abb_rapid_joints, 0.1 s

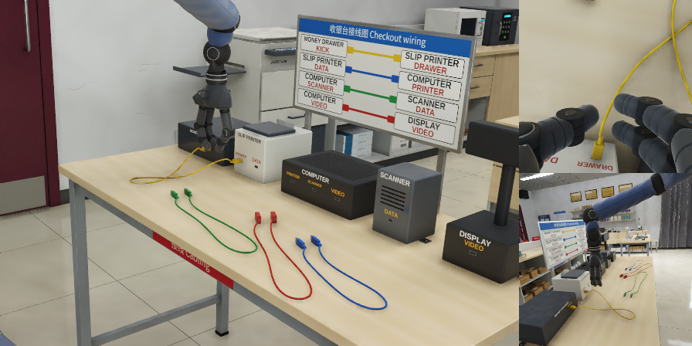R joints 71 69 -93 99 -70 -10 29, 652 -559 913, 0 1 -100, 2 100 1, 13, tips 0 -18 177, 15 17 178, -15 18 178. Torso joints 891. Base. Camera -624 -1896 1426, 70 64 -31, 68 -73 4
MoveAbsJ [71.3,69.2,-92.8,98.8,-70.5,-9.7,29.0], vmax, fine, tool0;
g_MoveTo 13.4;
Set_thumb [0.0,-18.3,176.7];
Set_index [15.2,17.5,178.1];
Set_middle [-15.2,17.7,178.0];
Set_torso [890.7];
Set_base [0.0,0.0,0.0];

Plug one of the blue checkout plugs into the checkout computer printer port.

MoveAbsJ [70.8,71.1,-93.1,102.1,-70.3,-11.1,24.7], vmax, fine, tool0;
g_MoveTo 5.5;
Set_thumb [0.0,-13.3,176.7];
Set_index [15.2,12.5,178.1];
Set_middle [-15.2,12.7,178.0];
